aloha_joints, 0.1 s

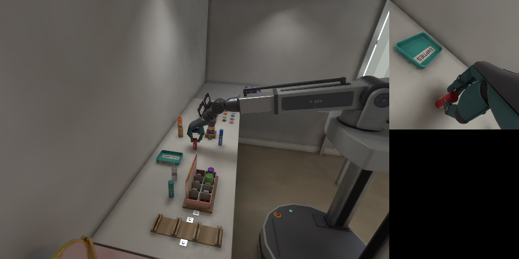R joints 6 78 131 4 -41 -6, 756 -53 841, 0 0 -100, 100 -4 0, 18, tips 15 30 122, 24 63 123, 6 63 123, -8 31 78, -19 32 71. Torso joints 670. Base. Camera 602 887 1391, 15 -88 -46, -98 -18 2
[0.107, 1.356, 0.131, 0.063, -0.709, -0.104, 0.20, 0.015, 0.030, 0.122, 0.024, 0.063, 0.123, 0.006, 0.063, 0.123, -0.008, 0.031, 0.078, -0.019, 0.032, 0.071, 0.670, 0.000, 0.000, 0.000]

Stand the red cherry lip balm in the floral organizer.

[0.107, 1.356, 0.131, 0.063, -0.709, -0.104, 0.15, 0.015, 0.033, 0.121, 0.024, 0.062, 0.123, 0.006, 0.061, 0.123, -0.008, 0.030, 0.075, -0.018, 0.032, 0.068, 0.670, 0.000, 0.000, 0.000]
